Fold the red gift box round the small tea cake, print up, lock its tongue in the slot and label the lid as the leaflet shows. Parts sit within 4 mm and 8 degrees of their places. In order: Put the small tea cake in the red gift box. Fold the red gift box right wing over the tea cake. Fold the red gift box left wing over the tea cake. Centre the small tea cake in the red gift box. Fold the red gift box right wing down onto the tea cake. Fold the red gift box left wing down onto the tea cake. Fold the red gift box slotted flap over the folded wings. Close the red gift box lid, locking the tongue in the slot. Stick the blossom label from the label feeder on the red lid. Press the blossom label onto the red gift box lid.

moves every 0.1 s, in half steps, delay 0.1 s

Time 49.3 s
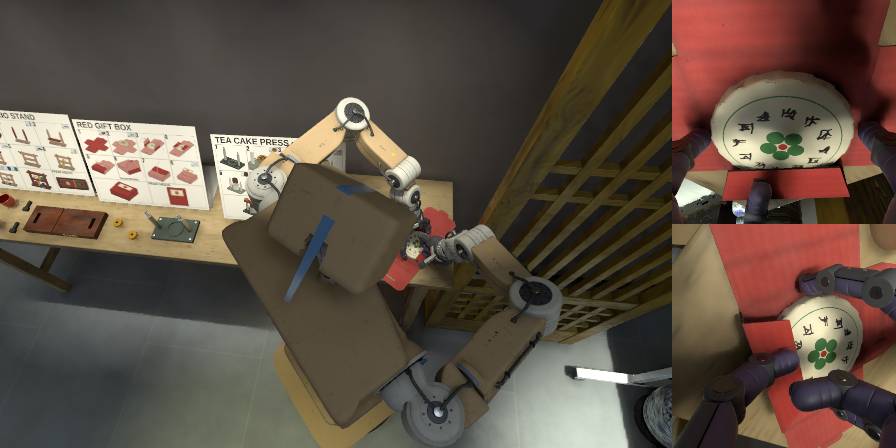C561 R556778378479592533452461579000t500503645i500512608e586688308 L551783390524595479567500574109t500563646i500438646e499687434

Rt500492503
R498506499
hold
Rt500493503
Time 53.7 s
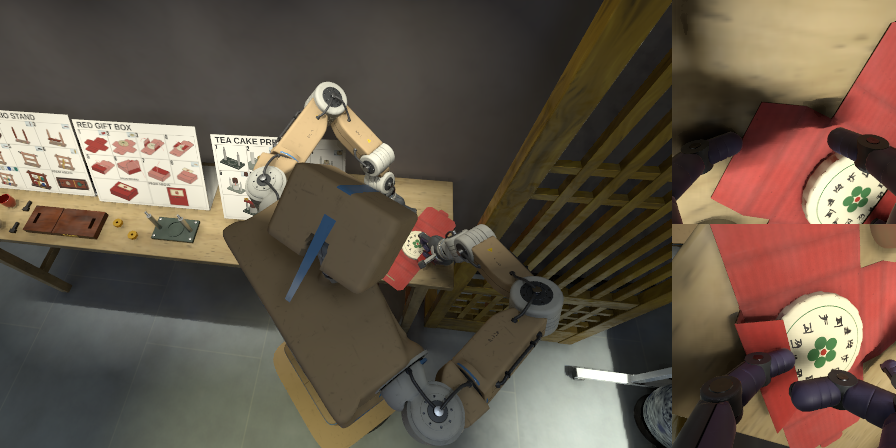C561 R556777378480592533452461578000t500500646i500512608e586688308 L537783411530595495594469485059t500538638i500463638e484682443

L502500494
L507500492i500498501
Rt500493502 L508500491
L506500490i500498501
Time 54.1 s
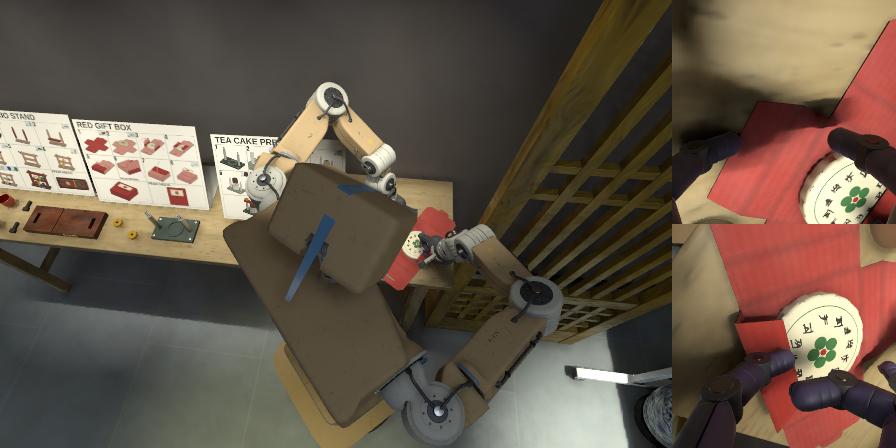C561 R556777378480592533452461578000t500500646i500512608e586688308 L538783410530595496594470485060t500538638i500462638e485682443

hold
Rt500495503 L502498491
L502492491
Rt500496503 L502488491
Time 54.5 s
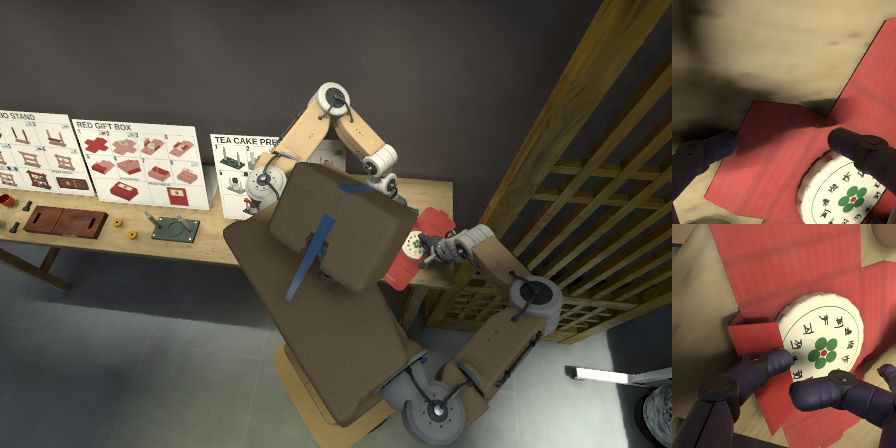C561 R556778378480592533452461579000t500498646i500512608e586688308 L539782410530595496594470485062t500538638i500460638e486682442

L502484494i500503501
Rt500496502 L502480494
L504480493i500505500
L505480491i500506499
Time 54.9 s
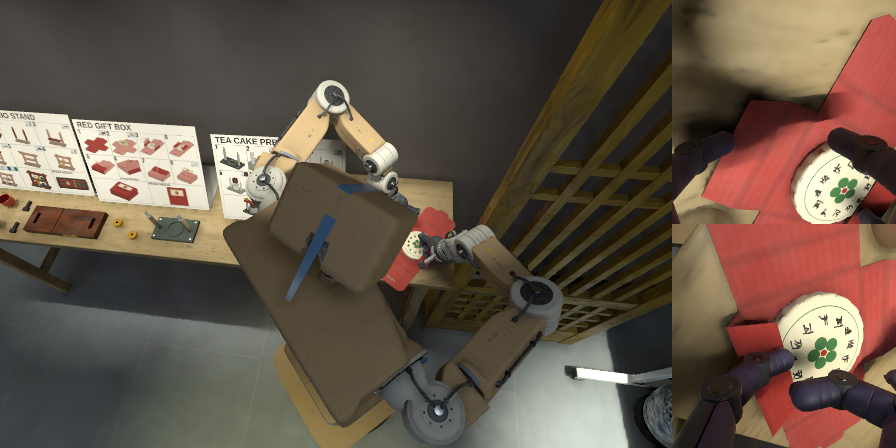C561 R556778378480592533452461578000t500499646i500512608e587688308 L539779409530595496594470485064t500538638i500458640e485680443

Rt500496502 L506480490i500507499
L506480490
L506482490i500508499
L506486490i500508499
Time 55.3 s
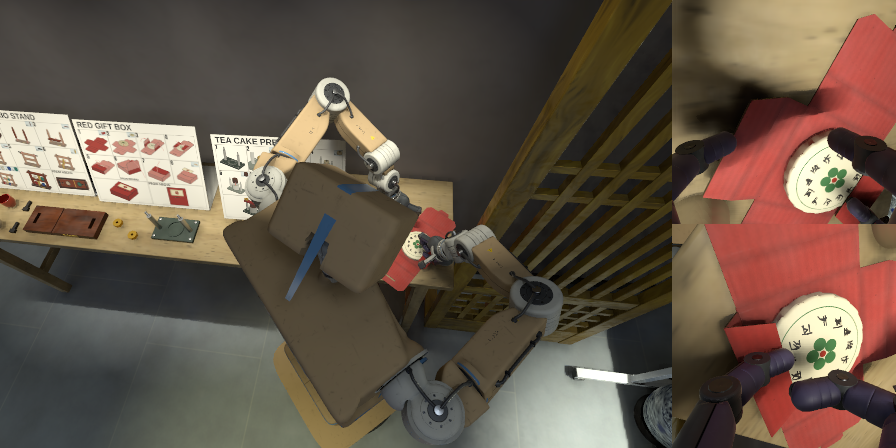C561 R556778378479592533452461578000t500499646i500512608e587688308 L540776409530595496594470485063t500538638i500459639e486678442

Rt500497502 L509490489
L509492489i500508498
L510494488
L512496486
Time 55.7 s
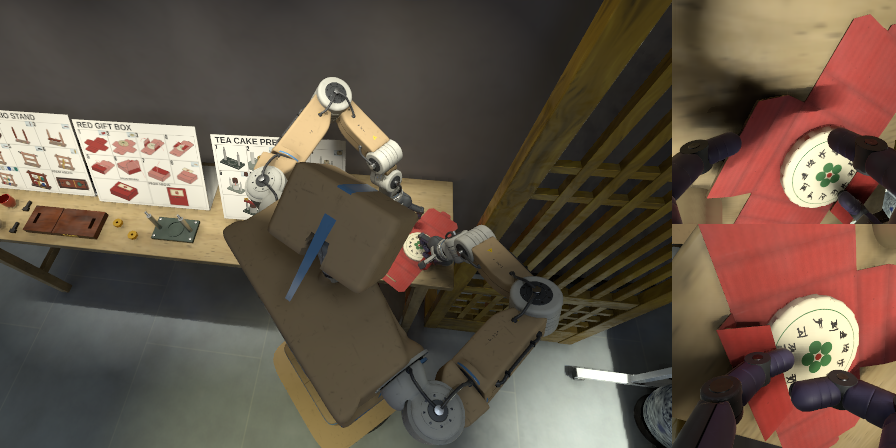C561 R556778378479592533452461578000t500499647i500512608e587688308 L542774407530595495594470485059t500539638i500463638e487677441

L512498486i500504500
Rt500498501 L512502484i500503500
L509502487i500503501
Li500503501
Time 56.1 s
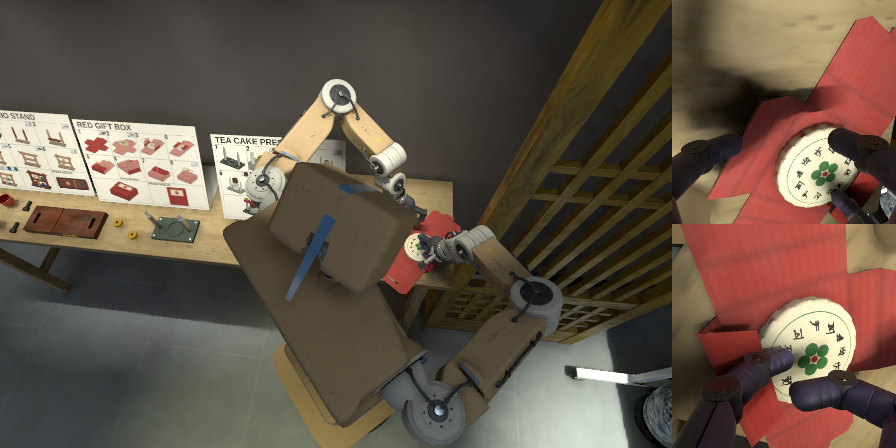C561 R556778378479592533452461579000t500499647i500512608e587688308 L544775405530595496594470485058t500539638i500464638e490677440

Rt500498500 Li500502501
Rt500499500
hold
hold
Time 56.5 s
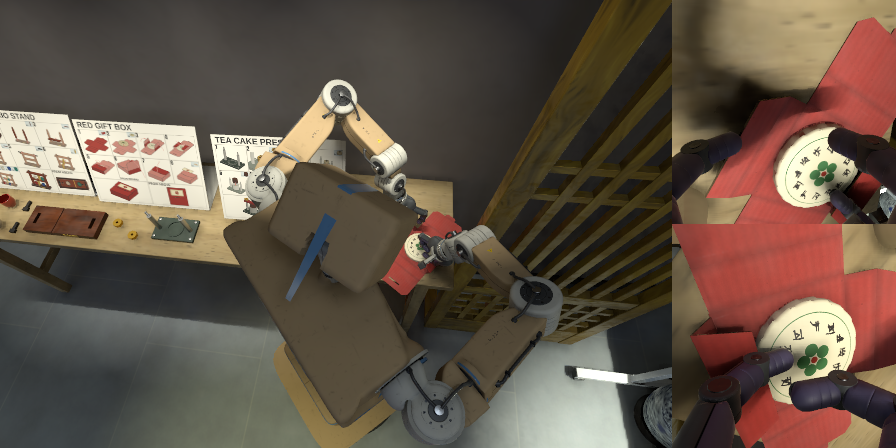C561 R556778378479592533452461579000t500499646i500512608e587688308 L544775405530595496594470485059t500539638i500463639e490678439

L505502491
L508506488i500502500
L506506490
Rt500500501 L502504494
